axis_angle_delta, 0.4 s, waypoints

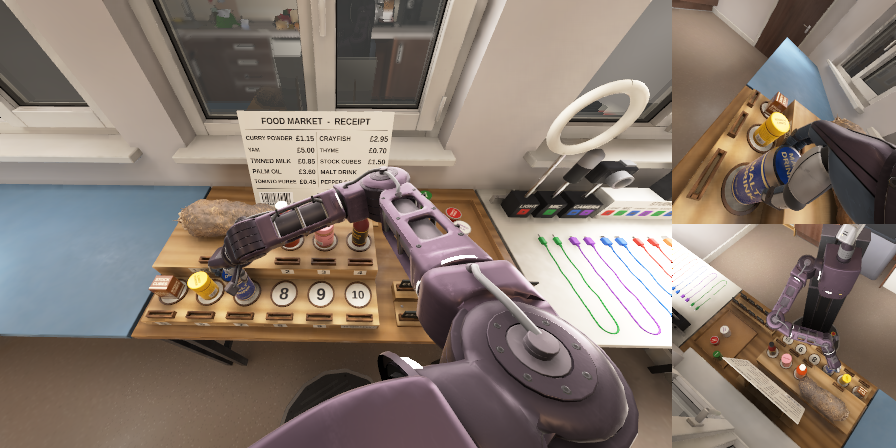R 455 67 135, 1 -1 -100, 69 72 0, 43, tips 13 11 105, 20 66 105, 6 67 105, -8 36 47, -18 35 43. Base. Head -28 51. Camera 119 -37 638, 56 -30 -77, -47 -88 0

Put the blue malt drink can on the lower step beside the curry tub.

position: 0.0 0.0 -0.8; rotation: -0.27 -0.95 -0.16 0.2; gripper: 4.5; thumb: 0.0 -0.3 0.0; index: 0.0 0.2 0.0; middle: 0.0 0.2 0.0; ring: 0.0 -0.1 0.1; little: 0.0 0.0 0.1
base: 0.0 0.0 0.0
head: 0.8 0.0
